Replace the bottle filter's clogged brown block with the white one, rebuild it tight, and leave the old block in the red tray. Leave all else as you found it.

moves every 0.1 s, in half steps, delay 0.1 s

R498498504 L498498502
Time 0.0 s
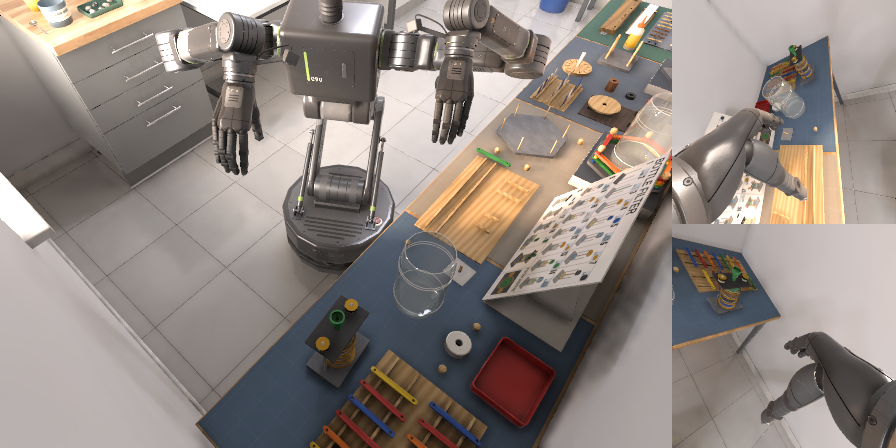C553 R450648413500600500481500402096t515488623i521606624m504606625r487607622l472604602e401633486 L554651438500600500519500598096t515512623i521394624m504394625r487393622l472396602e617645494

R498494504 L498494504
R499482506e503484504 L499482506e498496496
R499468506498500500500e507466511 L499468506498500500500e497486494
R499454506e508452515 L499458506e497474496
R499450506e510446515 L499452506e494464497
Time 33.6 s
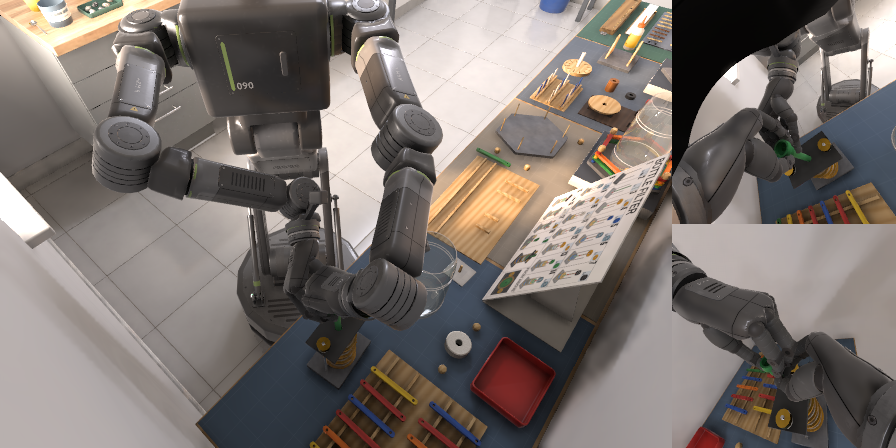C553 R494670331566549443435500424003t515537624i523556626m506555625r490540559l479540553e411614374 L496663330501600500577499436012t514468623i523441625m507440625r490457556l478458551e526618385

L495458503
Rt508542475m498478486r499501499l500501499 L501466504t503484495i498511495m499507498
L499468504500500500500t503488496i498509496m499505498
L499476504
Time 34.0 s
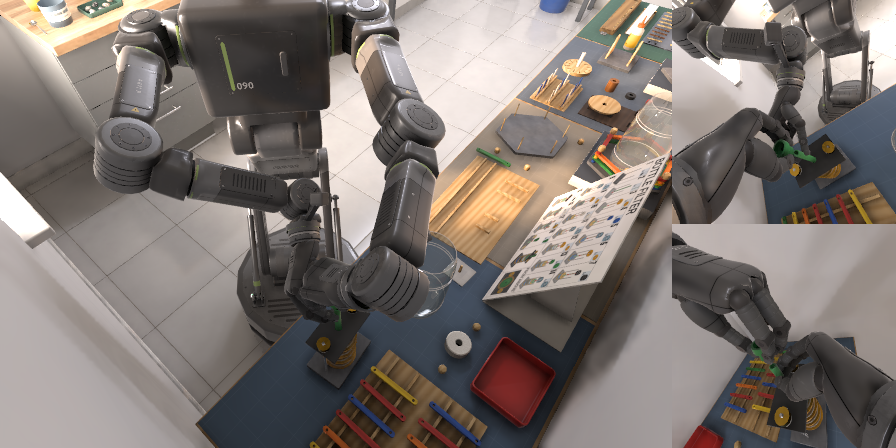C553 R495672331566550443435500424003t514538624i523556626m506555625r490541557l478541552e412614374 L496656330501600500577499436011t514467623i523443625m507440625r490457556l478458551e526614385

Rt507536481i496478490m498481489r500501499l500501499
Rt506531485i497481492m498484491 L499496504i499509497
Rr500502499l500500499
Rt505531485
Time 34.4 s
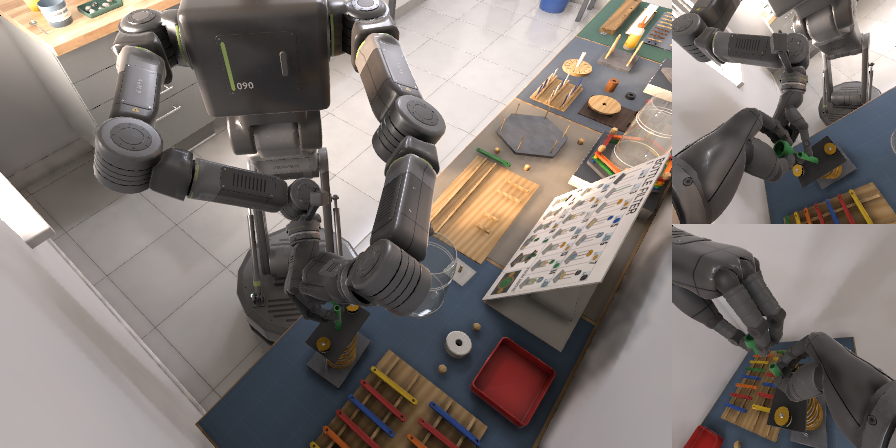C553 R495672332566550443435500424003t515537624i528555626m509555625r490542556l478542551e412614374 L496654330501600500577499436011t515467623i523442625m506440625r490457556l478458551e526614385

Rt504534483m495483490r500501500
Rt505538479i489481491m495481488
Rt506541476i488479490m495479487
Rt508542474i489477488m497478486
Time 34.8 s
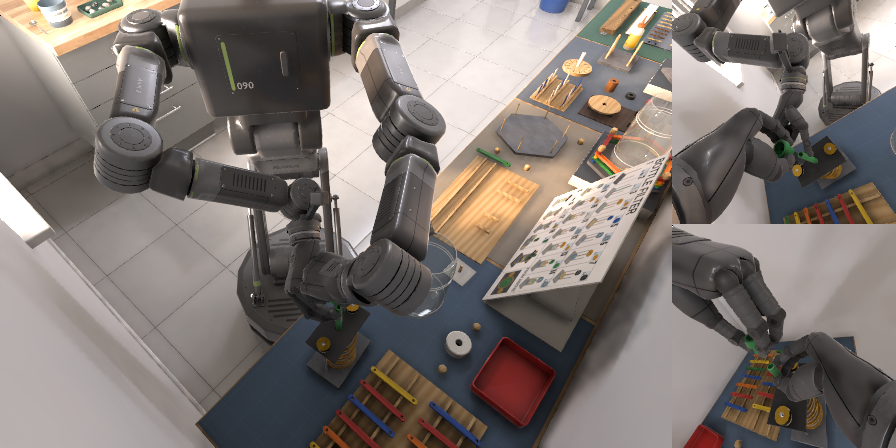C553 R495671332566550444435500424003t515537624i528555626m507555625r490543556l478542550e412614374 L496654330501600500577499436011t515467623i524442625m506440625r490457556l478458551e526614385

Rt508539478i492477489m498480487 L499496504t501489497i498508497m500503499
Rt508532484i493481491m499483490r500500499 L499484504t501492498i499507497m500502499
Rt508530485 L501472504499498502500t501494499i499506498m500501500
Rt508534482i496478490m500482489 L506464514499488502500t501495499i499504499e540490507
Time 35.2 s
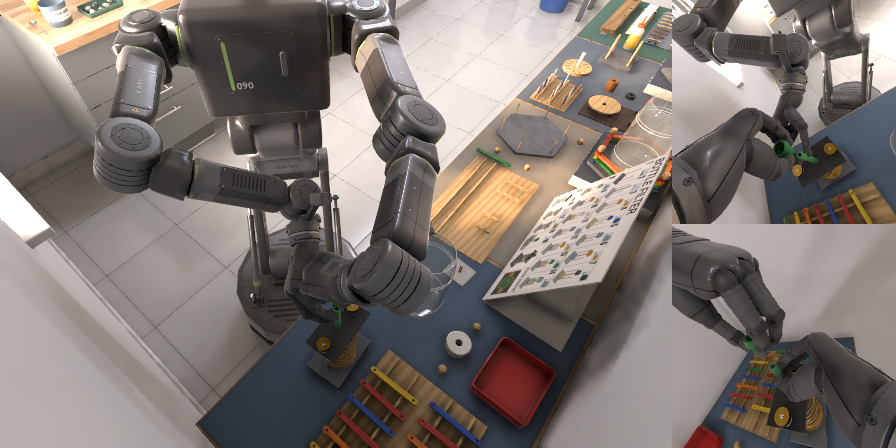C553 R494672331566550443435500424003t514538623i524556626m504555625r490543555l478542550e412614374 L496653330501600500577499436012t515468623i524442624m506440625r490457556l478458551e526613385

Ri494479490 L518470526500476500500i499503499e578504519
Rt508531485i495480491m502484491 L527484536500466500500t501495499e603518532
Rt508534482i496478489m501482489 L530500541500462500500t502493498i499506498m500503499
Rt508534483i494479490 L530508541500460500500t502492498
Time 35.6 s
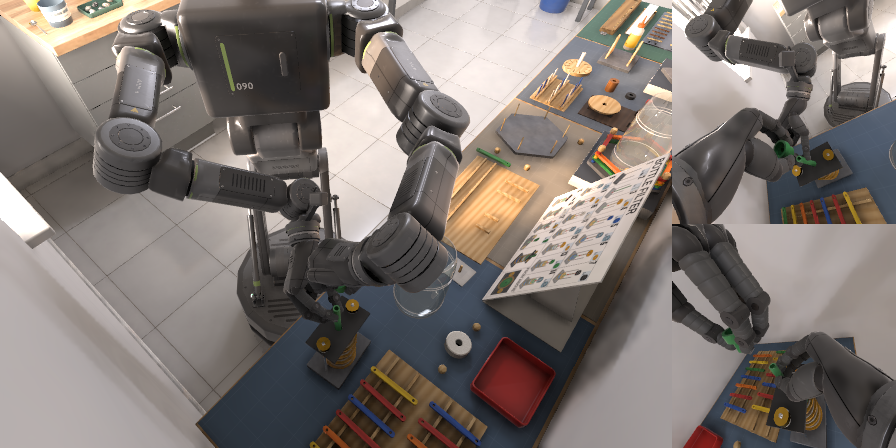C553 R495672332566550443435500424003t514538623i525556626m503555625r490543555l478542550e412614374 L501648335501600500589499454013t515468623i523442625m506440625r490457556l478458551e545615391

Rt507532484m501483490 L528510541499460502500t501494499i499505499
Rt506531485i494481491m499484490 L527508538499462502500t501496499i499504499m500502499
Ri492481491r500500501 L527510538500462500500l500500501
L527510538502460501500m500501500
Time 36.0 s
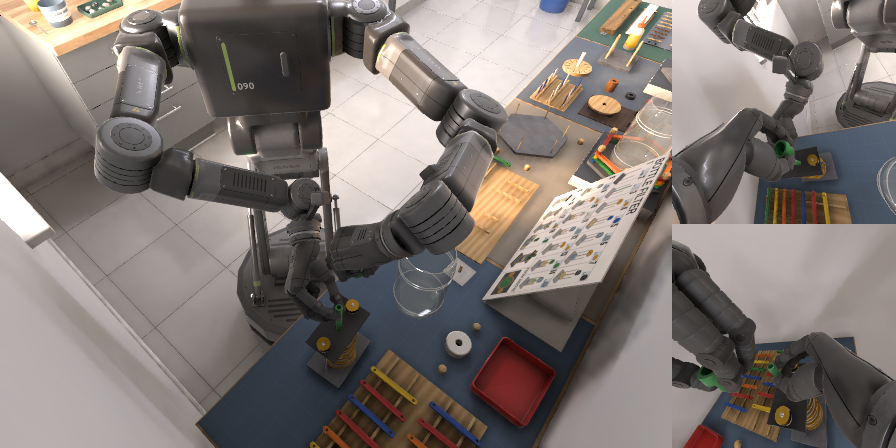C553 R495671332566550443435500424003t516537624i528555626m510555625r490543555l478542550e411614374 L506650342500600499597499476013t515469624i523442625m506440625r490457556l478458551e561621401

Rt506535481i492479489m495482489 L528510541502460501500t500495499i500504499r500500501
Rt506532485i497480491m495484491 L531508539500460500500
Ri498481492 L531508539500460500500
Rt507532485 L529510539499460502500
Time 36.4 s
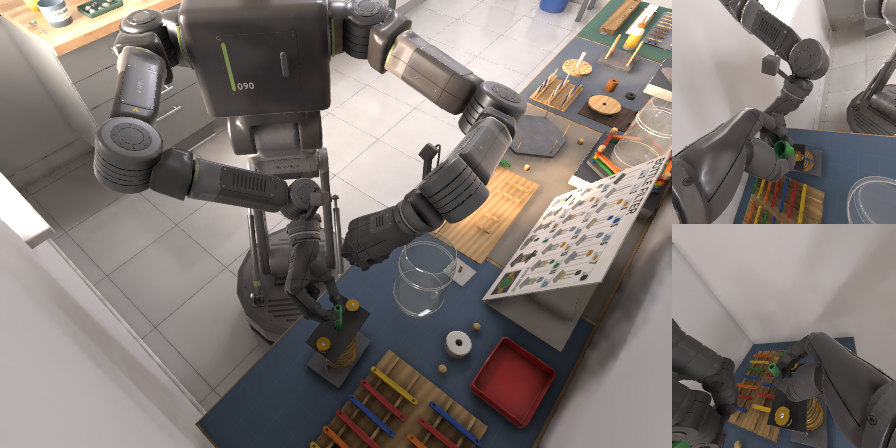C553 R495671332566550443435500424003t515537624i527555626m509555625r490543556l478542550e411614374 L512653350501600500600499504013t515469624i524442625m506440626r490457557l478458551e573624414

Rt506536481i491480490m495482489 L527510538500462500500
Rt507540477i491477488m495480487 L527510538500462500500
Rt507539478i492477489m495480488 L529508539500462500500
Rt507532484i495481491m497484490r500500499 L529508539500460500500
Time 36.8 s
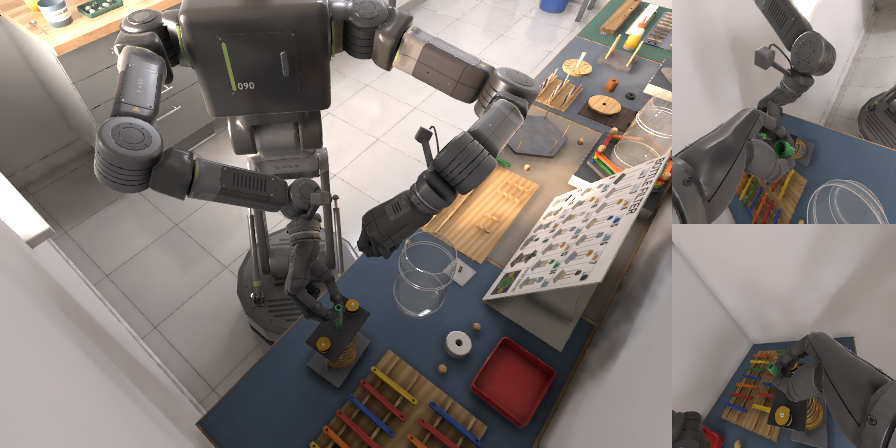C553 R495671331566550443435500424003t515537624i524556626m507555625r490543556l478542550e411614374 L518655357500600500595500530013t514469624i524442625m506440626r490457557l478458551e582624427

Rm498484491 L529510539500460500500
Rt507531485 L529510539500460500500
L529510539500462500500
Rt506536481i490479490m497482489 L529508539500462500500t501495499m500502499
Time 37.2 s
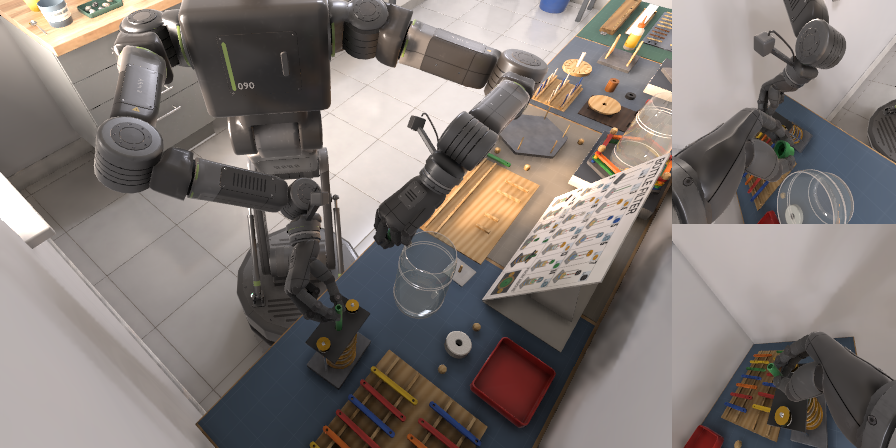C553 R495672332566550443435500424003t517537624i529555626m508555625r490543555l478542550e411614374 L525657365500600500583500556013t514469624i524442625m506440626r490457557l478458551e588622441

Rt507539477i490477488m496480487 L527508538500460500500
Rt507543474i489475487m496478486 L529508539500460500500
Rt507537480i493477489m498481488 L529510539500460500500
Rt507532483i495479490m498482489 L529510539500460500500
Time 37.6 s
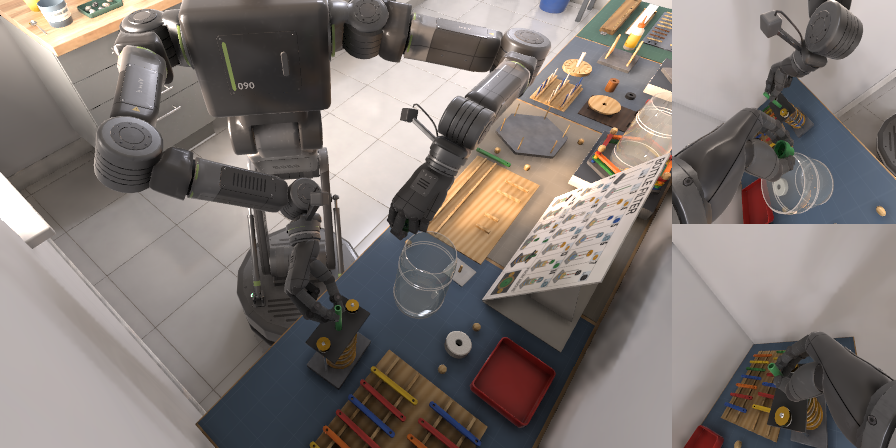C553 R495671331566550443435500424003t515538624i525556626m507555625r490543555l478542550e411614374 L531660372500600500565500576013t515469624i524442625m506440625r490457557l478458551e592617454

Rt507532484 L529510539500460500500
L529510539501462498500
Rt508537480i496476489m498481488 L527512538501462498500
Rt508540476i495474487m498479486 L527518538500460500500
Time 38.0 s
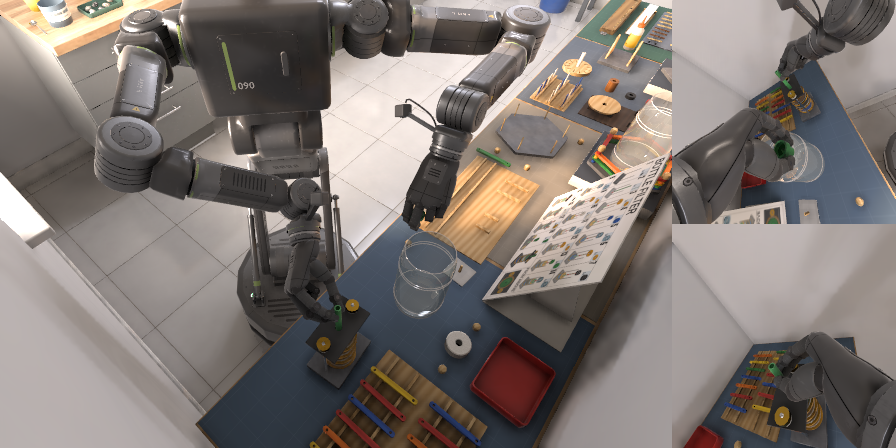C553 R495671332566550443435500424004t515537624i523557626m507555625r490543555l478542550e411614374 L538663380500600500539500592013t515469624i524442625m506440625r490457557l478458551e593612466

Rt509542475m497478486 L529522539500460500500
L529530539500460500500
Rm498477485 L527540536500462500500
Rt508539477i494475487m498479486 L525558536500462500500
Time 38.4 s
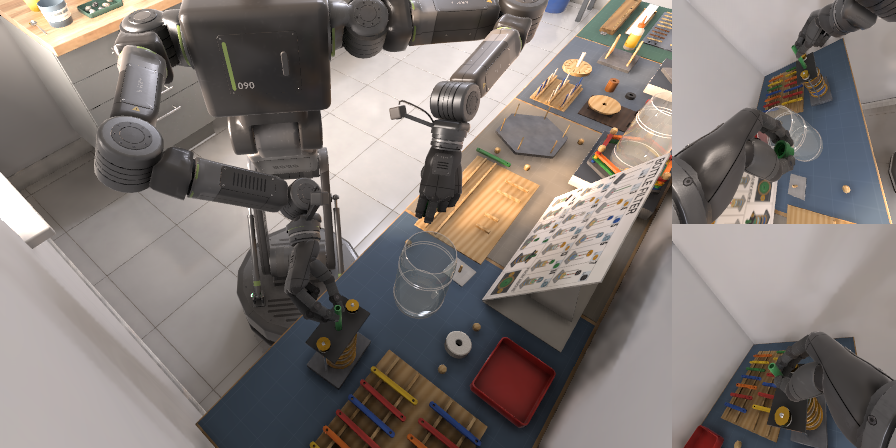C553 R495671332566550443435500424003t515538624i525556626m507555625r490543555l478542550e411614374 L543668387500600500516500599013t515469624i524442625m506440625r490457557l478458551e593606475

Rt508535481i494477489m498481488 L524576533500466500500
Rt508536481m498480488 L516592523500476500500
Rt509540477i494475488m499478486 L511606513500484500500
Rt509542475i494474487 L505610505500490500500
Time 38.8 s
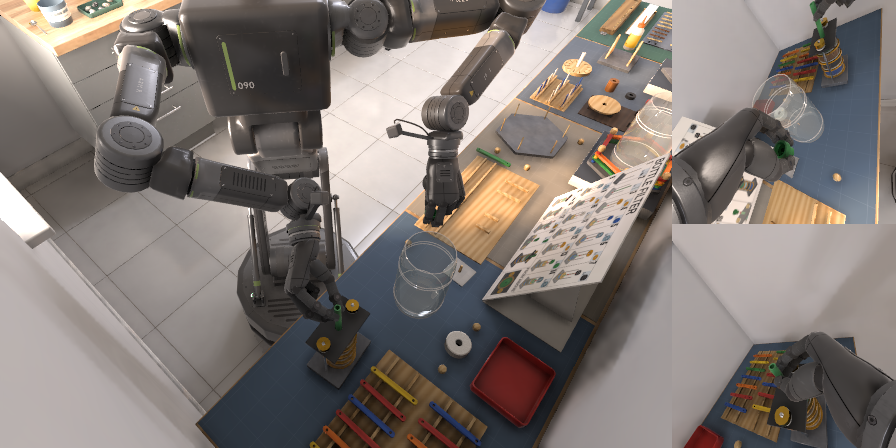C553 R495671332566550443435500424003t515538624i525556626m506555625r490543555l478542550e411614374 L548687393500600500494500600013t515469624i524442625m506440625r490457557l478458551e593608474

Rt508536481i494477489m498480488 L503612505501494498500
Rt507530485i495480491m499483490 L501608504501496498500
Rt508532484i495479490m499482489 L501598504498496499500t502493499m500503499
L501584502t502492498i499505498r499500499
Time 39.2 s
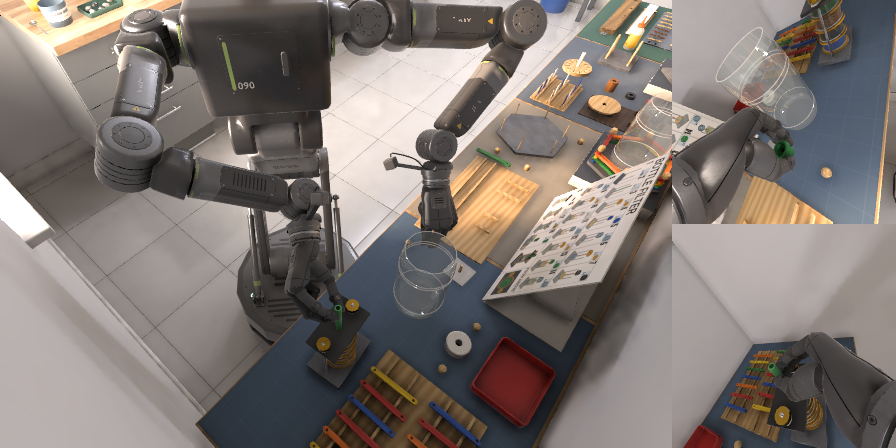C553 R495671332565550443435500424004t515537624i519557626m505555625r490543555l478542550e411614374 L549707394500600500491500600013t515469624i524442625m506440625r490457557l478458551e593618466

Rt508537480i500476489m500481488 L499564502
Rt508540477i494475488m500479487 L498546501501500498500t501493499m500503499
Rt506535482i493478490m500483490 L498530501t501495499i499504499
Rt506532483i495479490m500484490 L500512500
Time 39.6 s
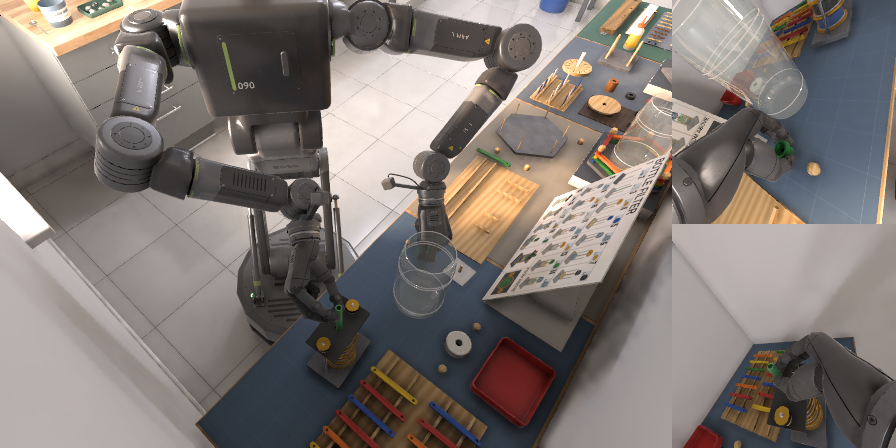C553 R495671332565550443435500424003t516538624i524557627m505554625r490543555l478542550e411614374 L549720394500600500490500600012t515469624i524442625m507440625r489457556l478458551e592625463

Rt506534482i494477489m499482489 Lr500500501
Lt501493499i499505499
Rt505532484i491479490m499484490 Lr501500500
Rt504530485i492480490m498484491 Lt501491498m500504499r500500499
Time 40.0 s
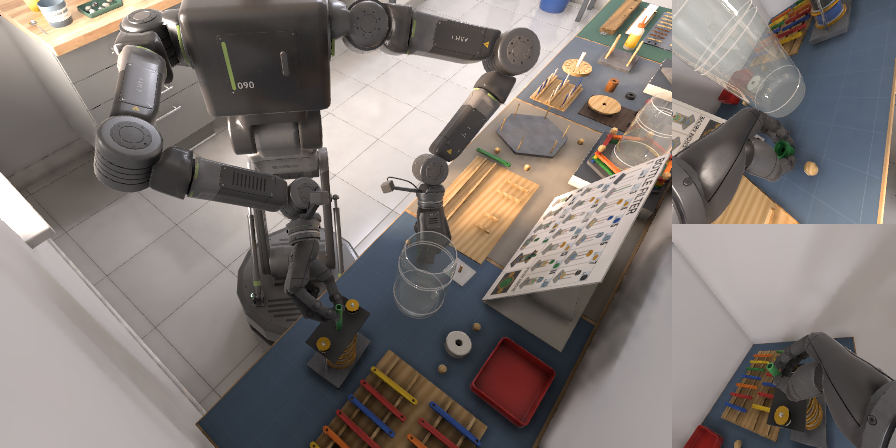C553 R495671332566550443435500424003t517537624i527556626m507555625r490543555l478542550e411614374 L549720394500600500490500600012t515469624i524442625m507441625r490457557l478458552e592625463

R498500499503500503500t503524490i493483492m498488493
R501502498508500508500t503514495i494487494m498496498 Lt501493498r500499499
R501504496514500516500t500507498i497495499m499500501 Lt500494499m500502499
R503506497519500522500t500504499i499496499m500501501 Lt500495499i499504499
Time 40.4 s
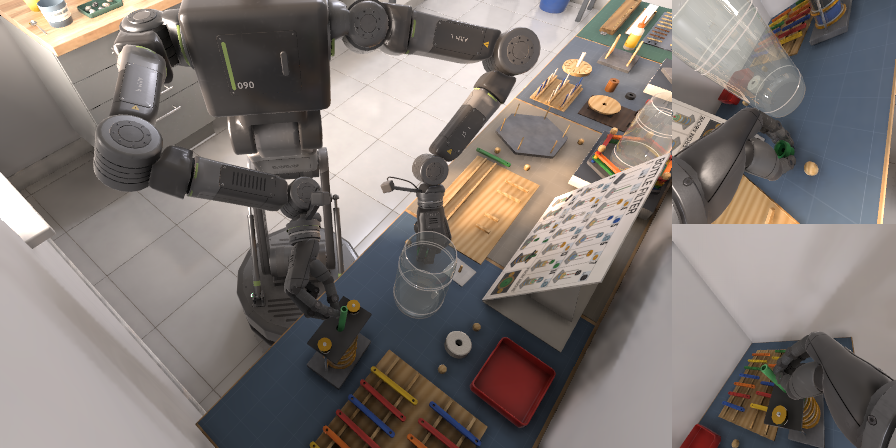C553 R494672332564554445435500424000t516545622i523551624m505549622r490543555l478542550e412613374 L549720394500600500490500600012t515469624i524442625m507441626r490457556l478458551e592625463

R503508497522500527500t500499501i500498500m501502502r500500501l501500501 Lt500496499i499503499r500501501l501501501
R503508497524500527500i500497499r500499502l501499502e518498503 Lr500501502
R504508495524500527500e512518503 Ll501501502
R504510495524500527500r500499502e514526504 Lt501494499
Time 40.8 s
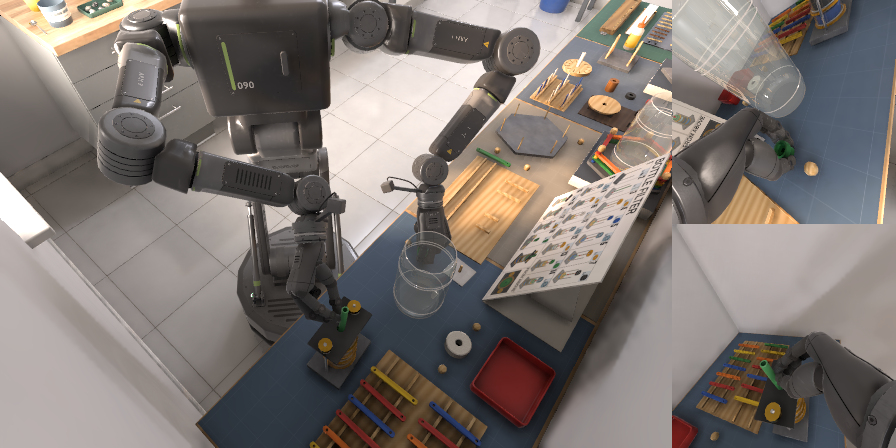C553 R495674331552572455434500424000t516542623i524551625m506551624r490543557l478541551e415612374 L549720394500600500490500600013t515469624i524442625m507441625r490458558l478459552e592625463

R503512497524500527500l500500501e521524506 Lt501492498i499504499m499503499l501500500
R505512497524500527500e527524507 Lt501491498r500500499l500499499
R505510495522500527500e535526509 Li499505498m499504498r500499498l500499498
R505514495522500527500r500500501l501500501e538528512
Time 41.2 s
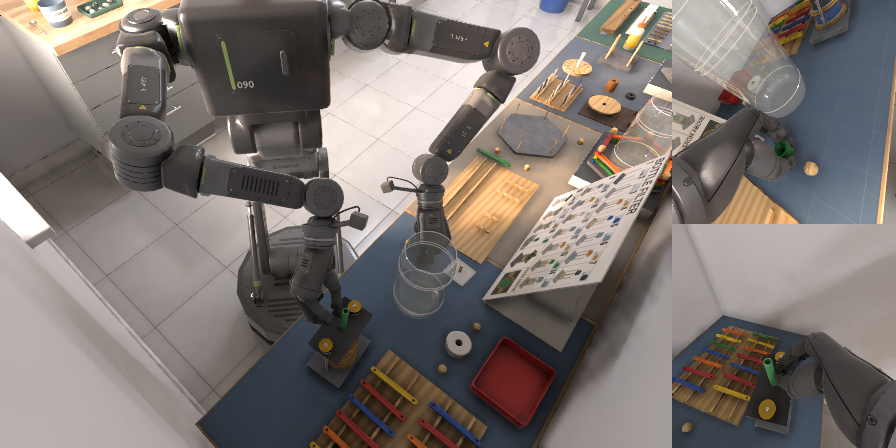C553 R495677331537587468434500425000t516542623i524551625m506551624r490542558l478541553e419617376 L549720394500600500490500600012t515469624i523442625m506441625r490458558l479459552e592625463

R505516497517500521500e534526513
R502520499511500511500t499500500e522528510
R500518500e509524506
Rr500500501l500499501
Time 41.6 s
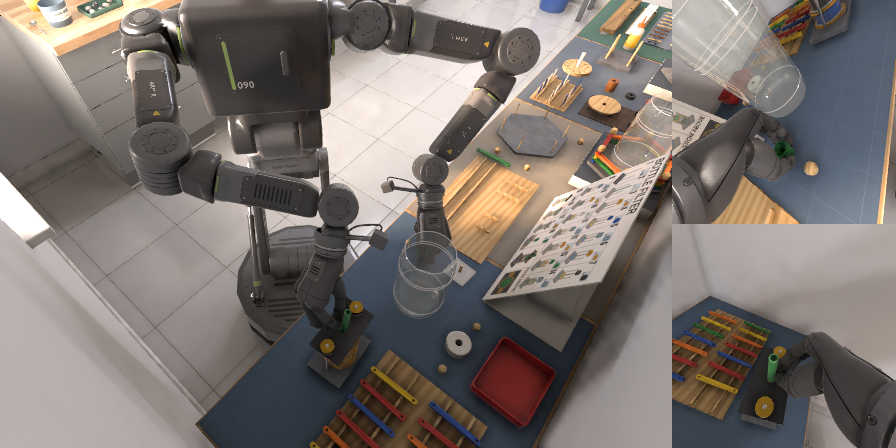C553 R495681331526594478434501425000t516542623i524550625m506551624r490542559l479541553e424622378 L549720394500600500490500600012t515469624i523442625m506441625r490457556l478458551e592625463

hold
hold
R502500501i500498500r500499500
Rt500497500i500503500m500505501r500499501l500500501e501512502
Rt500489501i501510501m500512502r500500502l500500503
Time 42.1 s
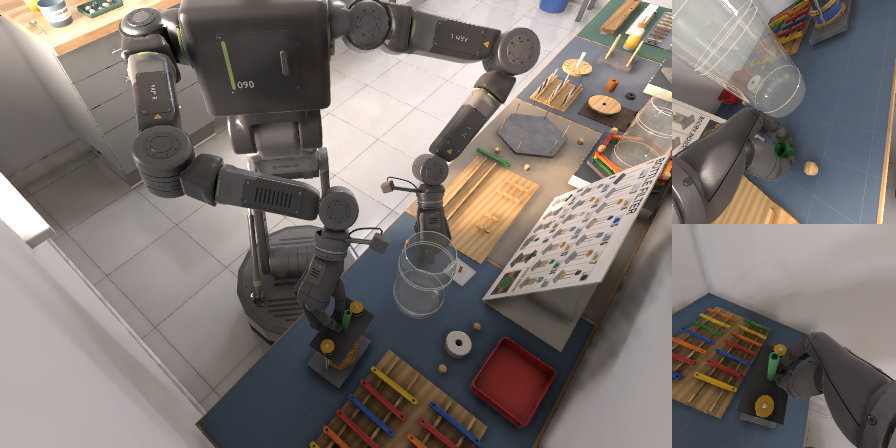C553 R495681331526594478434501425000t516542623i524551626m506551624r490541560l479540554e424623378 L549720394500600500490500600012t515469624i523442625m506441625r490457556l478458551e592625463

R498500499498498499500t500485501i501515500m500516501r499500504e498516501
Rt500487501i500516500m500515501l500500503e498512501 Lt500492498
R498496499500502500500t500492500m500508500r500500502 Lt501491497m500503499r499500499
R495484503500502500500i499504500r500500502 Lt500492498
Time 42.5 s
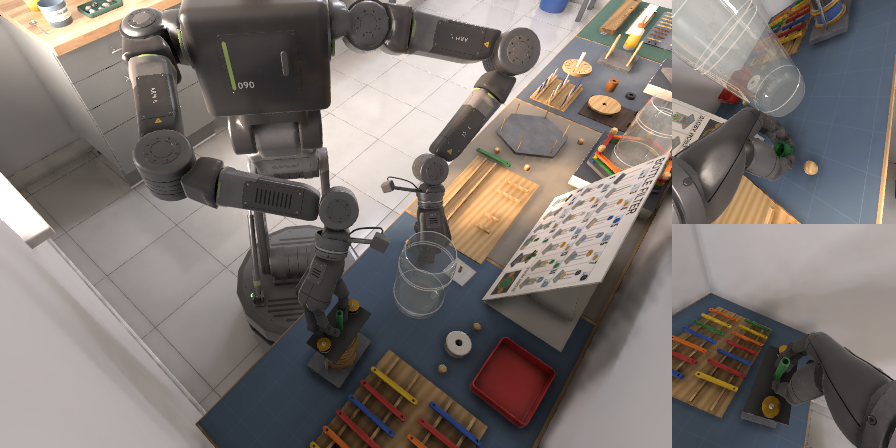C553 R496682331526594478435500424025t515527624i524566625m506567625r490541564l478540558e423625378 L549720394500600500490500600009t515467624i523444624m506442624r490457556l478458551e592625463

R492470506l501500501
R487456509499496502500
R486450513499492502500r500499501 Lm500505498
R486456515498482508500l500499501
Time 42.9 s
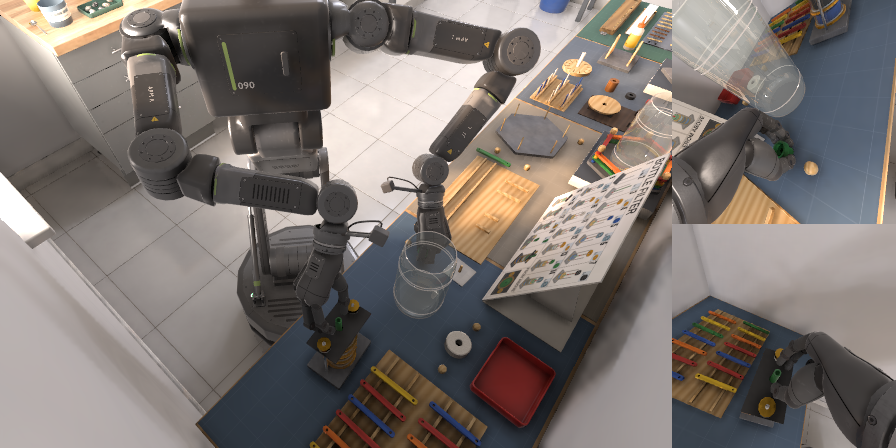C553 R494674332526594478436499423029t515525624i524568626m506569625r490541565l479540559e420621376 L549720394500600500490500600011t515468624i523444625m506441625r490457556l478458551e592625463

R488466515497472512500m500499500
R489478516498464514500
R491484516498464514500
R491488516498464514500
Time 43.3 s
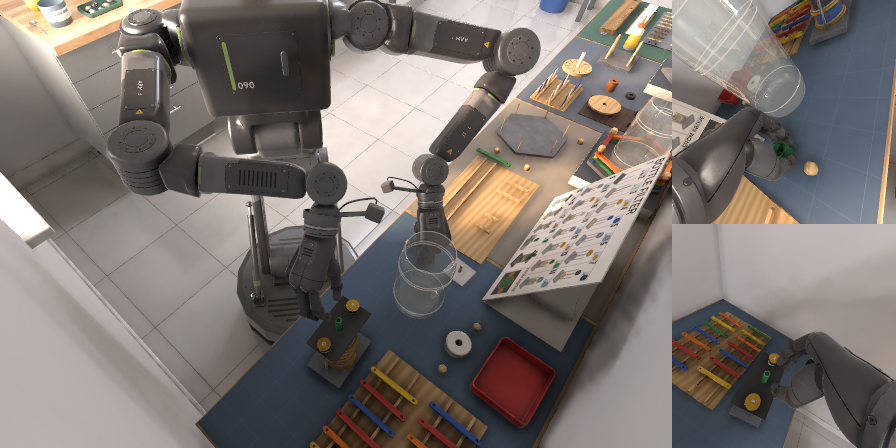C553 R492669335522596481452494412028t515525624i524568626m506568625r490540566l478539560e414616375 L549720394500600500490500600011t515468624i523444625m506441625r489457556l478458551e592625463

R492486514498464514500
R492488514498464514500
R492488514496464514500
R493488517496464514500
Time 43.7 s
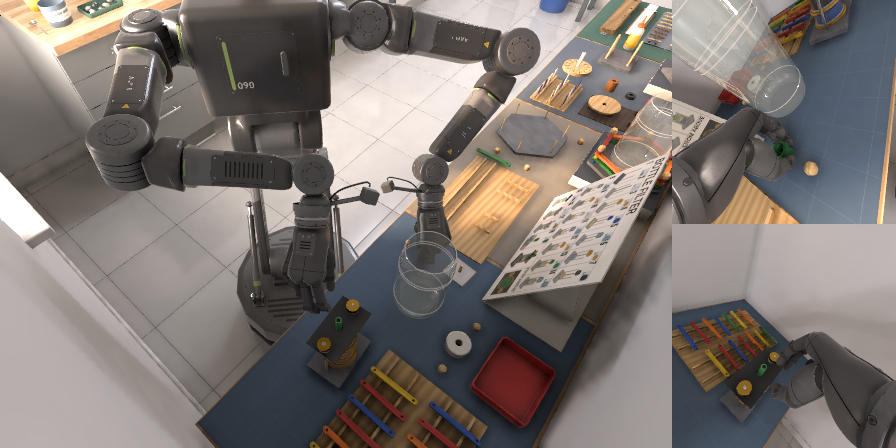C553 R490667339516597485479488403028t515525624i524568626m506568625r490540566l478539560e409612374 L549720394500600500490500600011t515468624i523444625m506441625r490457556l478458551e592625463

R493486517498464514500
R493488517498464514500
R492488514498464514500
R492488514498464514500
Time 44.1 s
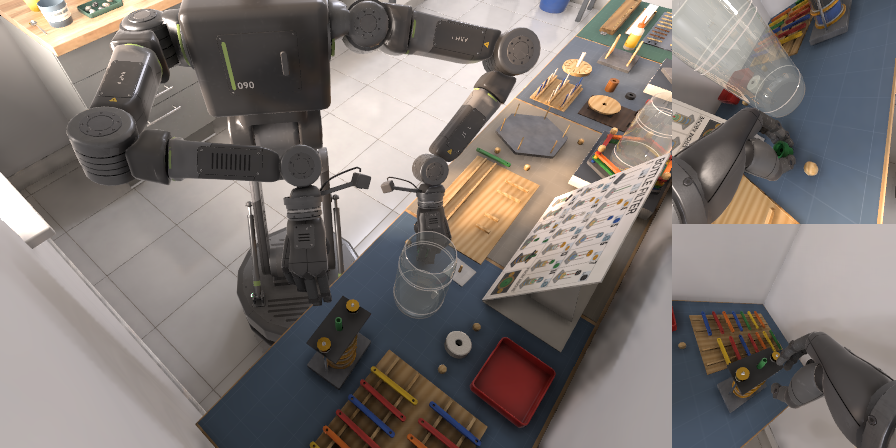C553 R489665342511598486502486401028t515525624i524568626m506568625r490540566l478539560e404608373 L549720394500600500490500600011t515468624i523444625m506441625r490457556l478458551e592625463

R492488514499466512500
R494490515497470510500
R495492511497476510500
R496496505498486506500e492500500
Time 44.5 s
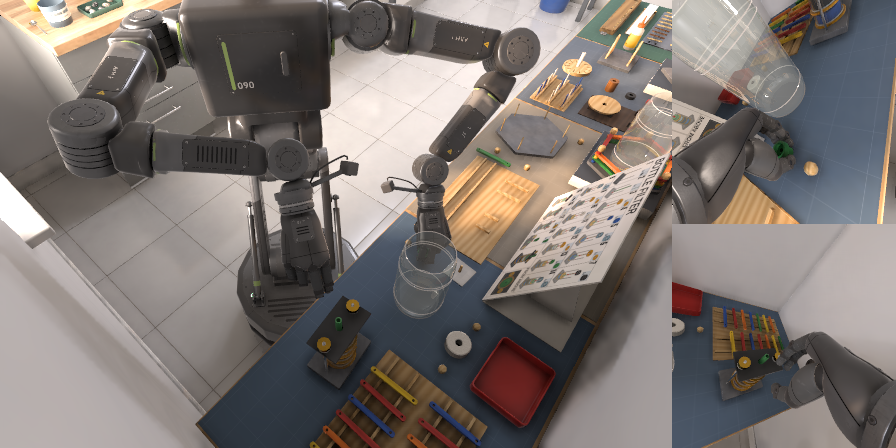C553 R488663344506599486525485404028t515525624i524568626m506568625r490540566l478539560e400604373 L549720394500600500490500600011t515468624i523444625m506441625r490457556l478458551e592625463

R497496503
hold
hold
hold
